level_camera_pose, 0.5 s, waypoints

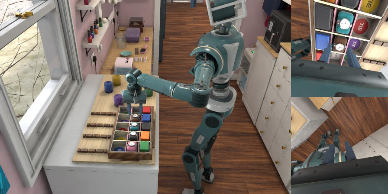R 313 418 1686, -1 100 0, 47 0 88, 30. L -52 758 974, 1 100 0, -100 1 7, 43. Base. Camera 843, 0 56 83, 100 0 0
R578604671499600500547500588030 L487689493501600500400501507043 B500500500

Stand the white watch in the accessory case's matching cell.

L483683507501600500407500537054
